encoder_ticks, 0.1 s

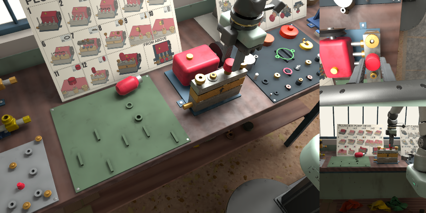R joints 73 11 6 125 -1 44 -69, 187 -356 144, 0 0 -100, -4 100 0, 31. Torso joints 531. Camera 587 5 621, -28 -53 -80, -89 45 1
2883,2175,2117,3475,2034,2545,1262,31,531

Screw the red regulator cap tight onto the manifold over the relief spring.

2875,2174,2112,3476,2029,2543,1559,21,531
